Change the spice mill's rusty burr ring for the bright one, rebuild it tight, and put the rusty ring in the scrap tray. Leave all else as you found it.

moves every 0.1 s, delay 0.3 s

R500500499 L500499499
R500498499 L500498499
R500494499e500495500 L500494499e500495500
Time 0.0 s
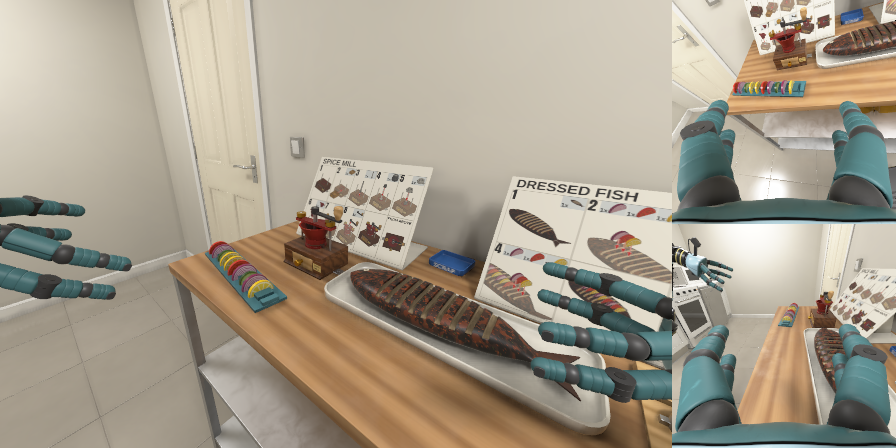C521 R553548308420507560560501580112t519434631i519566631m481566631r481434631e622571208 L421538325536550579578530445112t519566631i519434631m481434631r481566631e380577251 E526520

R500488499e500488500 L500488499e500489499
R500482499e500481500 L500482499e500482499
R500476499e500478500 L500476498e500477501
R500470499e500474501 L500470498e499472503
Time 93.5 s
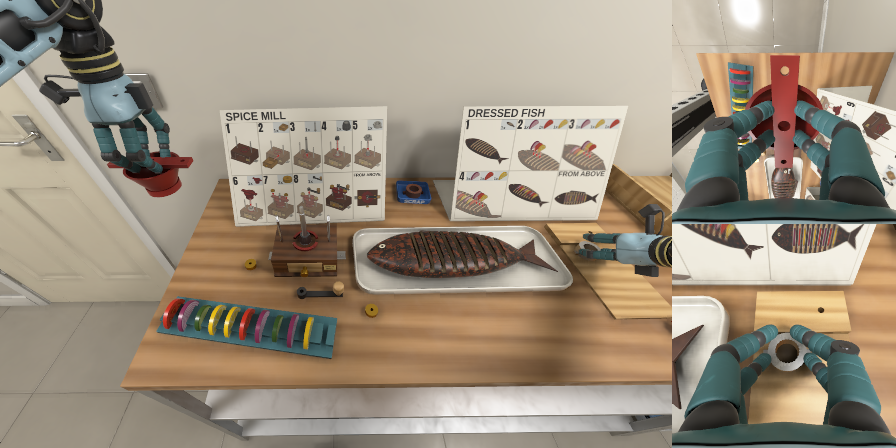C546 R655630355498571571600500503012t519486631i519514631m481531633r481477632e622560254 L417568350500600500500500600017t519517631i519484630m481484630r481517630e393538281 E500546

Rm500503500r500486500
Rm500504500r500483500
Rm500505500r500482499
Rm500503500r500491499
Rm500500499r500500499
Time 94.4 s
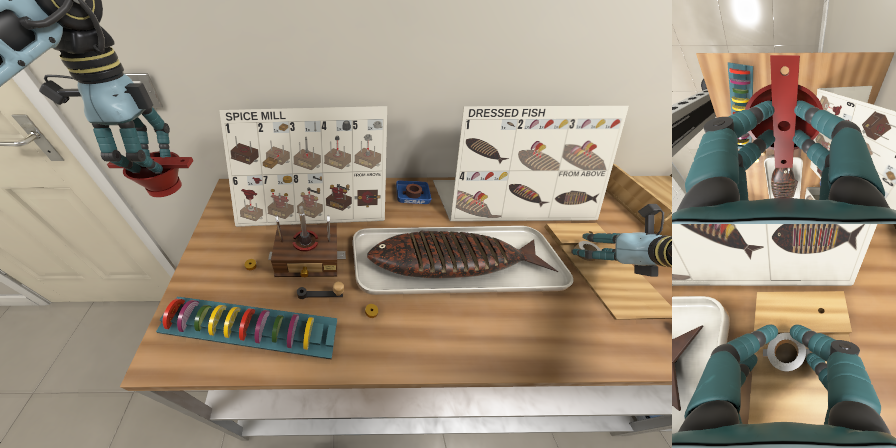C546 R655630355498571571600500503012t519486631i519514631m481535633r481461632e622560254 L417568349500600500500500600017t519517631i519484630m481484630r481517630e393538281 E500546

hold
R500499502
R501499505
R501500507r500501499
R501501506
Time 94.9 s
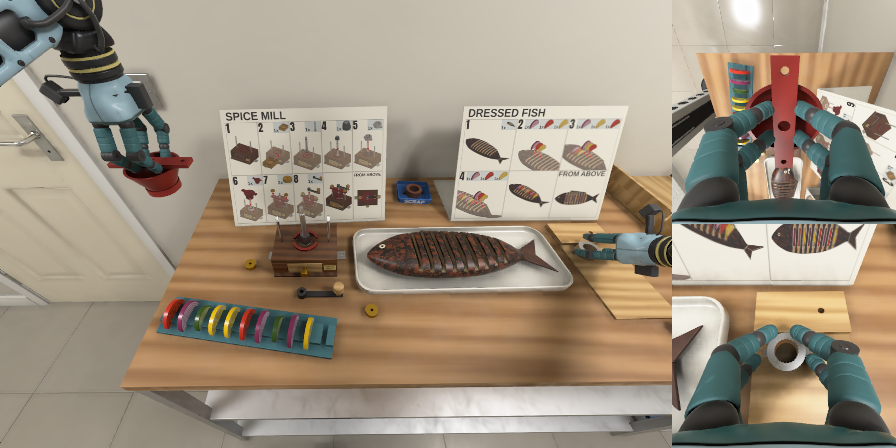C546 R655630355498571571600500503012t519486631i519514631m481534631r481465632e622560254 L417568349500600500500500600017t519517631i519484630m481484630r481517630e393538281 E500546

R500503503
R500505501
Lt499467482i501547455m501548456r501452457
hold
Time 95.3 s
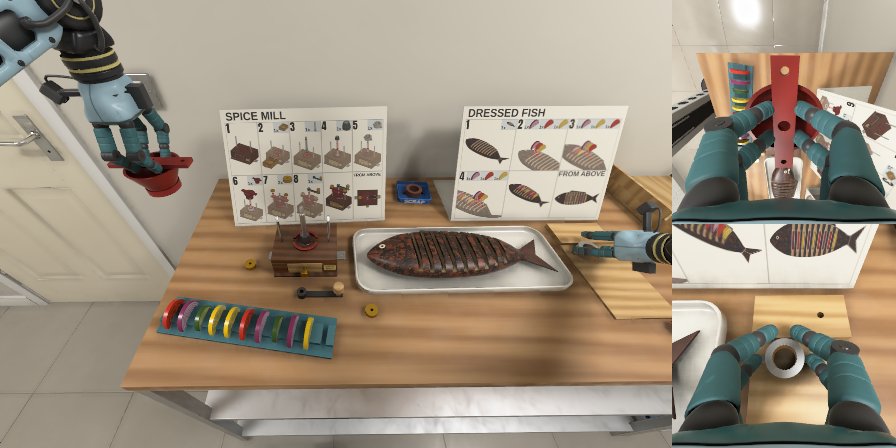C546 R655630358498571571600500503012t519486631i519514631m481534631r481466631e621561257 L417568349500600500500500600017t519517631i519484630m481484630r481517630e393538281 E500546

hold
hold
Rm500489500r500511500
hold
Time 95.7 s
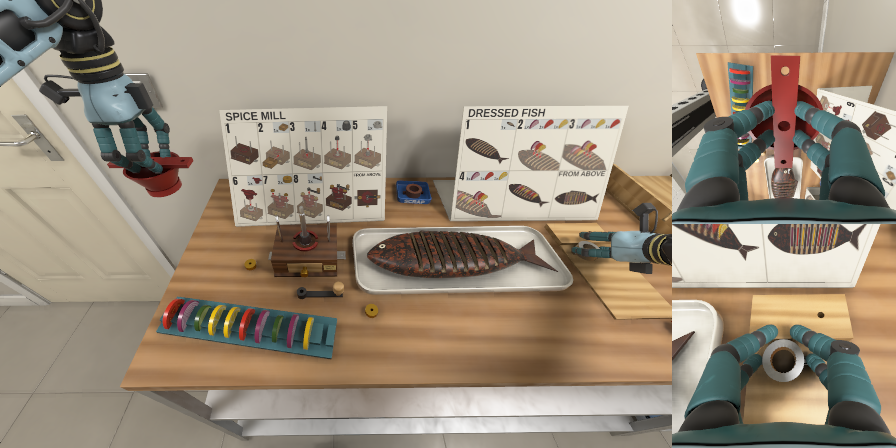C546 R656632358498571571600500503012t519486631i519514631m481534631r481466631e621562258 L417568349500600500500500600017t518517631i519484630m481484630r481516630e393538281 E500546

Rm500489500r500511500
Rm500485498r500516499
Rm500482497
Rr500516498
Rm500483497
hold
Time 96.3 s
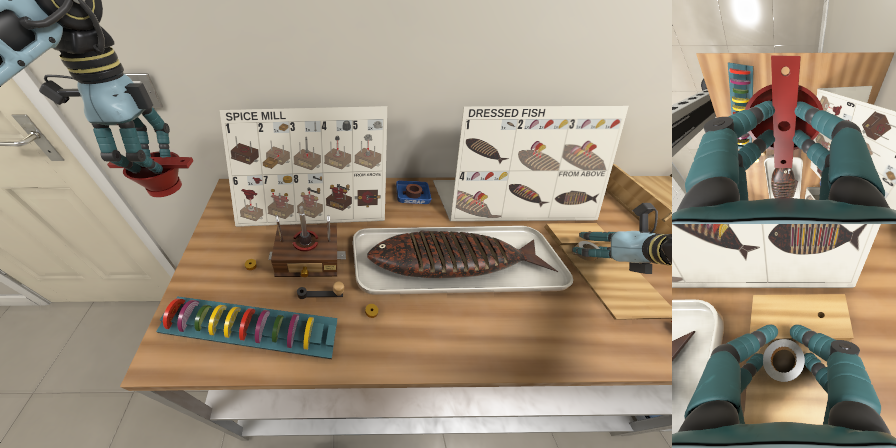C546 R656631358498571571600500503012t519486631i519514631m481529633r481470633e621562258 L417568350500600500500500600017t518517631i519484630m481484630r481516630e393538281 E500546

Rr500517497
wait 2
R499494499
R499487499
R499475499
R500466498
R499463498
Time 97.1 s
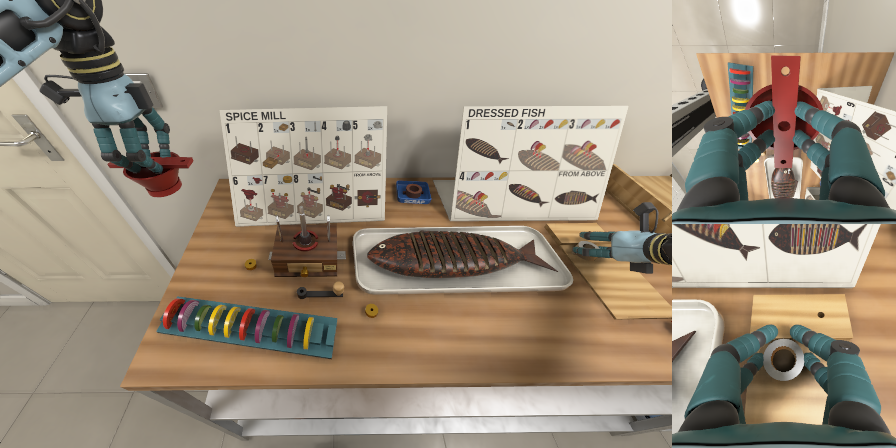C546 R655631358498571571600500503012t519486631i519514631m481529633r481470633e621562258 L417568350500600500500500600017t518517631i519484630m481484630r481516630e393538281 E500546

R499466498
R499477499
hold
hold
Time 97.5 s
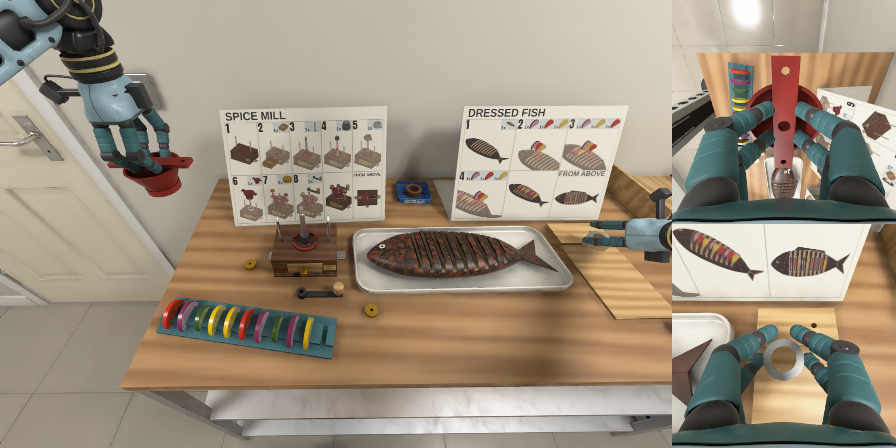C546 R655619358498571571600500503012t519486631i519514631m481529633r481470633e622557254 L417568349500600500500500600017t518517631i519484630m481484630r481516630e393538281 E500546

hold
hold
hold
hold
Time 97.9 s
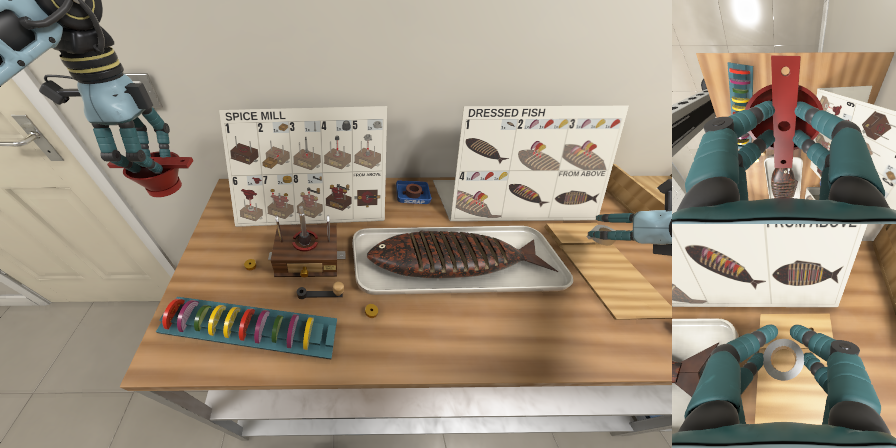C546 R656617358498571571600500503012t519486631i519514631m481529633r481470633e623557253 L417568349500600500500500600017t518517631i519484630m481484630r481516630e393538281 E500546

B500501500
B500510500
B499525499
B499538499
B499544499
B499541500
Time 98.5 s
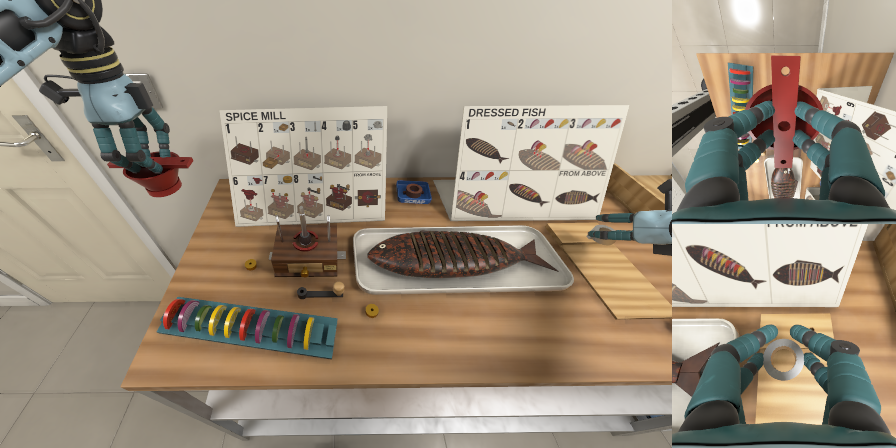C546 R655617358498571571600500503012t519486631i519514631m481529633r481470633e621557253 L417567349499600500500500600017t518517631i519484630m481484630r481516630e391538281 E500546

B499530500
B500513500
hold
hold
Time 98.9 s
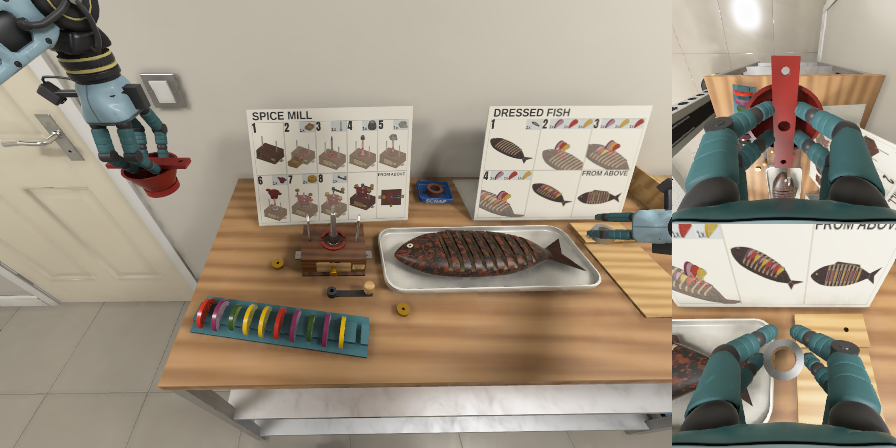C546 R656615358498570571600499503012t519486631i519514631m481529633r481470633e624557253 L417568349501600500500500600017t518517631i519484630m481484630r481516630e394538281 E500546

hold
hold
hold
hold
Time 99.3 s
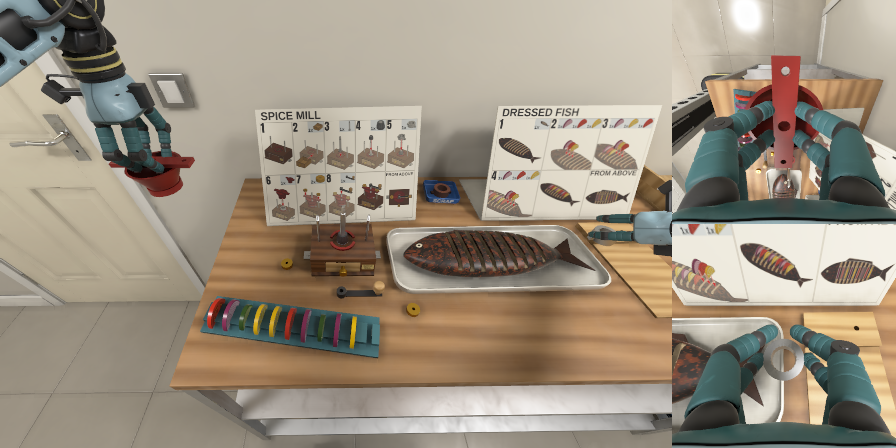C546 R655618358498571571600501503012t519486631i519514631m481529633r481470633e621557253 L417567349499600500500500600017t518517631i519484630m481484630r481516630e391538281 E500546

hold
hold
hold
hold
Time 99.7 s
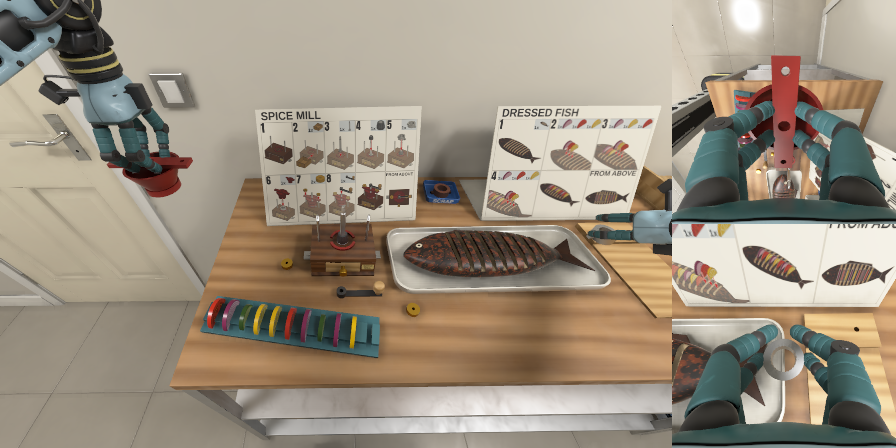C546 R656616358498571571600500503012t519486631i519514631m481529633r481470633e623557253 L417568349500600500500500600017t518517631i519484630m481484630r481516630e393538281 E500546

hold
R489492498
R478486498
R460476498
